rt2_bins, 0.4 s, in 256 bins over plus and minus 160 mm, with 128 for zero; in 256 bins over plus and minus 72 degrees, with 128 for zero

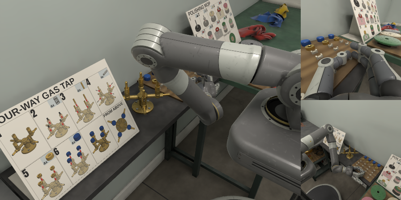R 493 -304 27, 62 -77 -14, -78 -62 0, 0, tips 0 -12 176, 30 6 176, 0 11 178, -30 98 175. Base. Camera 8 666 727, 49 -62 -61, -79 -62 0

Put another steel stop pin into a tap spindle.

0 128 128 130 128 128 128 255 128 128 128 128 128 128 128 128 128 128 128 128 128 128 128
